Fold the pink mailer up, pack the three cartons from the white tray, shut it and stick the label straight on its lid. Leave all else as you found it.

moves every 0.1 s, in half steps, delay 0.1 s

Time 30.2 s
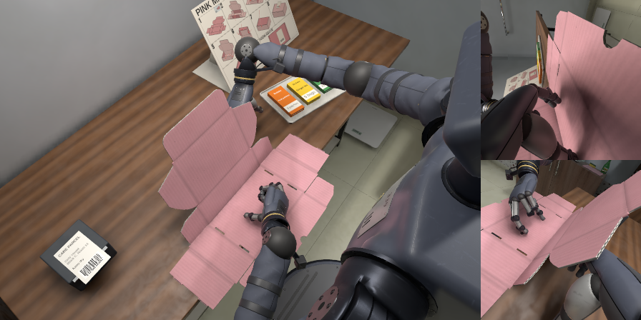C555 R505700415521597487450499414096t514469614i523581605m504584611r487579606l468569591e578659422 L511715361446570548438506422084t510502625i519402625m506403625r491459564l479461558e492686247

R557492552506534514500 L503478495484498488500
R556492545506534516500 L502472496481498480500r499500501
R556490540506534514500 L501472498480500477500t500502500i501500500m500499500r499500502l500500501
R555490533506536514500 L500480500478502476500
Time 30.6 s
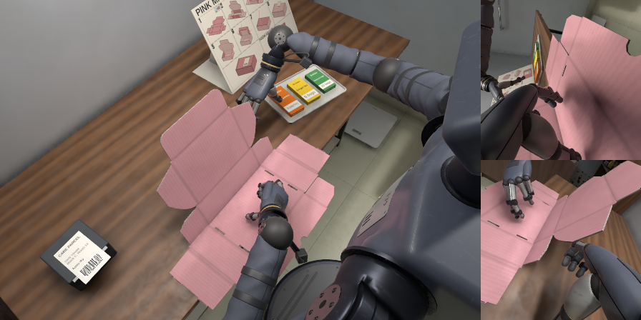C555 R517698428506599488429496430096t514469614i523581605m504584611r487579606l468569591e599660426 L512711360454580539440504420085t515503625i523403626m506403625r490459565l479461558e488685251

R545494522504530511500 L497488501481502480500
R522498510502514505500e544490501
R504500502 L497498501
hold
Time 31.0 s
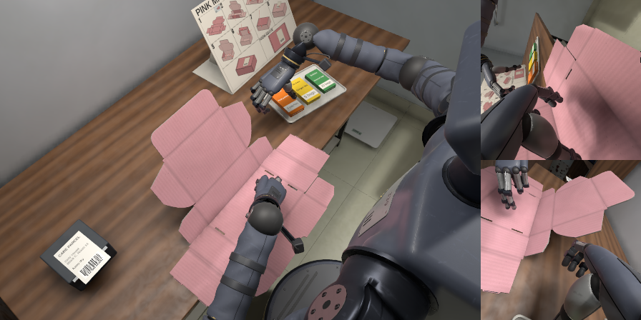C555 R524697433498599490418493443096t514469614i523581605m504584611r487579606l468569591e615659426 L512709360463588531439502421088t515505625i523403625m506402625r490459566l479461559e482682256

L500500500
hold
L500500500
R504500502500502500500 L499498502498500499500
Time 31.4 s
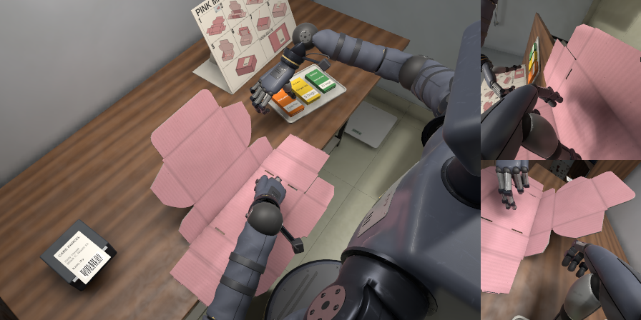C555 R524697432499599490419493442096t514469614i523581605m504584611r487579606l468569591e615659426 L512709360464588531439503421088t515505625i523403625m506402625r490459566l479461559e482682256

R508500502501506503500 L499498502497500496500
R518502491503518504500 L500496504492500489500
R524504474503530504500 L498492504485500481500
R523504453503536504500 L499492502485500484500
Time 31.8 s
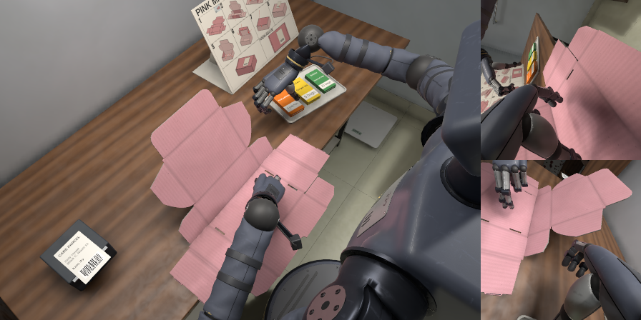C555 R526697432497600491415492447096t514469614i523581605m504584611r487579606l468569591e620658426 L512709361467590528439503421088t515505625i524403625m506402625r490459566l479461559e481681258

R518504435504538502500 L497496501493500492500
R516506426502538501500
R514506425502538501500
R513508426502538501500
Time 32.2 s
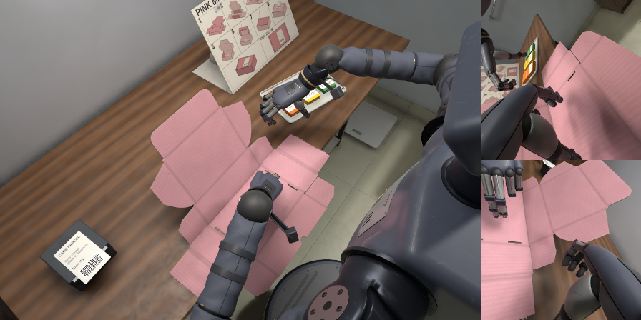C555 R530698418493600495403492476096t514469614i523581605m504584611r487579606l468569591e634655423 L512708361474594522439502421088t515505625i524403625m506402625r490459566l479461559e479680261

R513508426502540501500
R513506426502540501500
R512506428502538501500
R508504451502528501500
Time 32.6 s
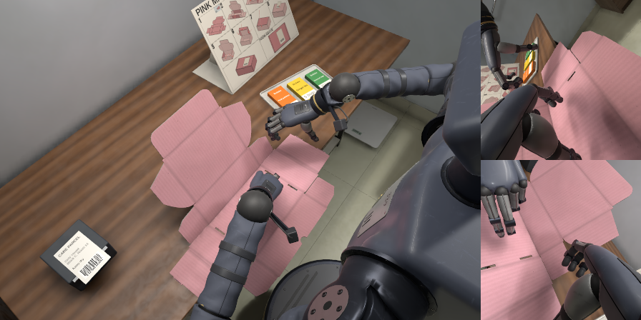C555 R533699402491600499400491504096t514469614i523581605m504584611r487579606l468569591e640657419 L512708361474594522439502421088t515505625i524403625m506402625r490459566l479461559e479680261

R503500479
hold
hold
hold
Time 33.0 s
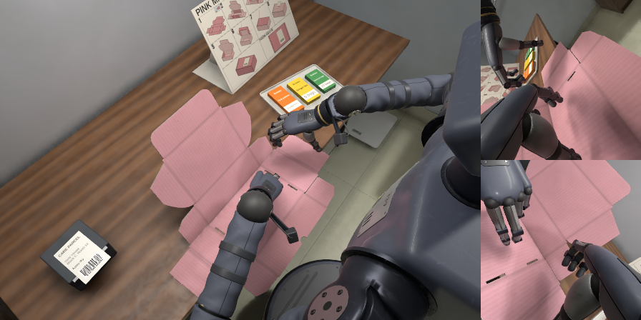C555 R534700398491600501401491513096t514469614i523581605m504584611r487579606l468569591e640662416 L512708361474594522439502421088t515505625i524403625m506402625r490459566l479461559e479680261

hold
R501500498
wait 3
R500496500 L501494498
R500484500e499486497 L500482500e500484500
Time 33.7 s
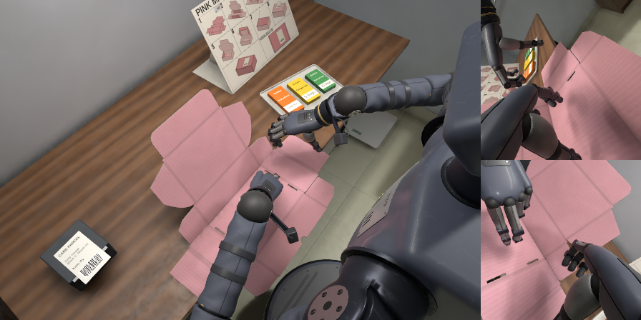C555 R534700398491600501401491512096t514469614i523581605m504584611r487579606l468569591e640662416 L512708361474594522439502421088t515505625i524403625m506402625r490459566l479461559e479680261

R500466500e499470497 L500468500e501466498
R501454498e498458499 L500454500e500456500
R501448498e498456504 L501450498e499456502
R500452500e498456504 L500452500e499458502
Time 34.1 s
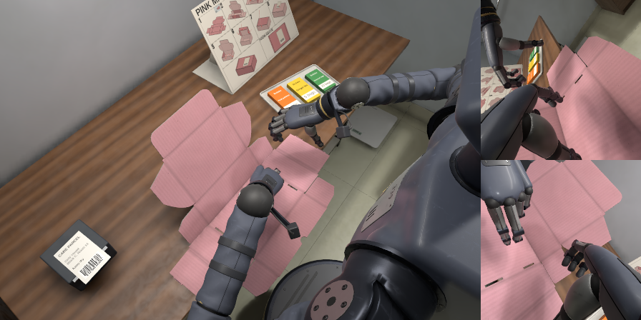C555 R534693398491600501401491512096t514469614i523581605m504584611r487579606l468569591e640657416 L512701361474594522439502421088t515505625i524403625m506402625r490459566l479461559e479674261

R499456502e499458502 L500456500e499458502
R500458500e500460500 L500458500e500458500
R500460500e498460499 L500460500e500458500
R500462500e498460499 L500462500e501460498
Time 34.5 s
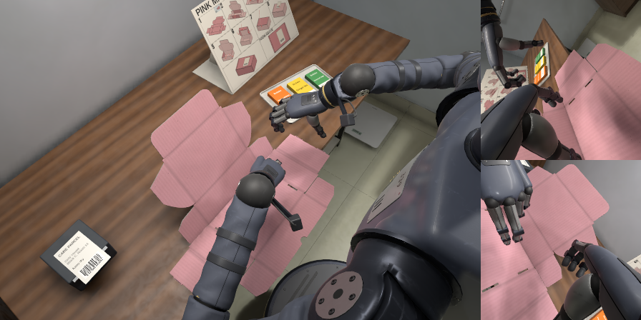C555 R534683398491600501401491512096t514469614i523581605m504584611r487579606l468569591e639647416 L512691361474594522439502420088t515505625i524403625m506402625r490459566l479461559e479665261

R500460500e500460500 L500460500e500460500
R500460500e500460500 L500462500e501460498
R500466500e501462498 L500466500e502460496
R500478500e502470496 L501478498e504468495
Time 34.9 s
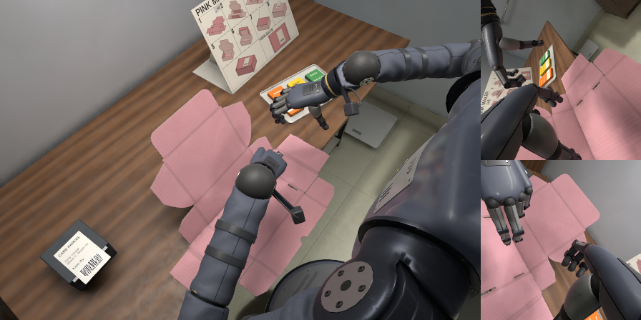C555 R534675398491600501401491512096t514469614i523581605m504584611r487579606l468569591e640639416 L512683361474594522439502421088t515505625i524403625m506402625r490459566l479461559e479656261

Re501486498 Le504484497
hold
L499500502
hold
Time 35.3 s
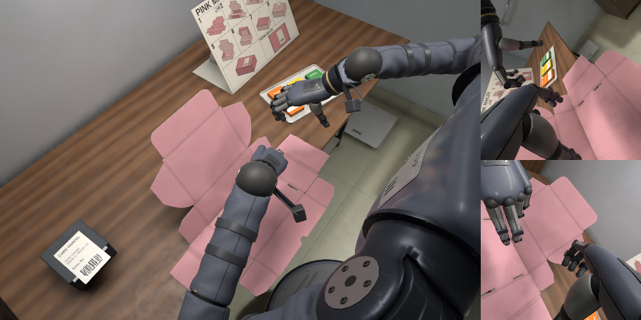C555 R534672398491600501401491512096t514469614i523581605m504584611r487579606l468569591e640635415 L512680360474594522439502421088t515505625i524403625m506402625r490459566l479461559e479652261

hold
Ri500500501l499500500
Rt500503502i500504509m500502502r500497499
Rt500509505i500513518m501506506r500485494l501494498
Rt501515507i500521517m501513510r502469481l506481492
Rt501515507i500516510m502519511r503468470l509474478
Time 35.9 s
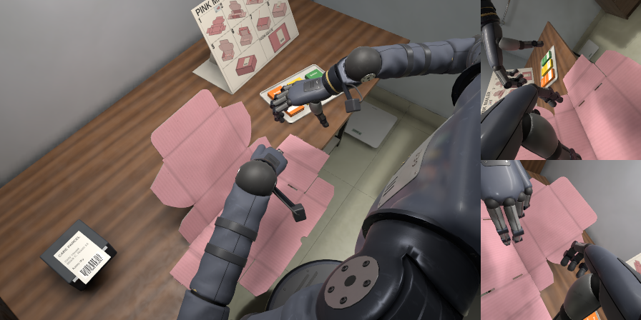C555 R534672398491600501401491512096t514472616i523587615m505586614r487574604l467567591e640635416 L512680361474594522439502421088t515505625i524403625m506402625r490459566l479461559e479652261

R501500498m501513507r503478469l511478473
Ri500504499m501509503l505489480
Ri500503499m500503501l501496489
Rr500499497
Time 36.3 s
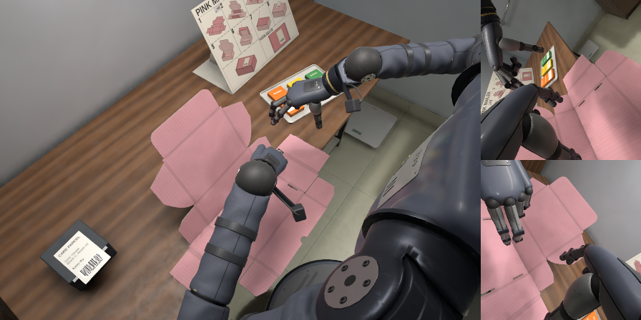C555 R534672398491600501401491512096t515486622i523603625m506604624r490542572l478541567e640635415 L512680361474594522439502421088t515505625i524403625m506402625r490459566l479461559e479652261

R506510487501500503500r500500498l500500498 L489512495499500497500
R525534457501500512500l500500499 L465538481494500495500
R543554430504498520500 L445564471490500493500
R551560418504496524500 L448578470493500492500
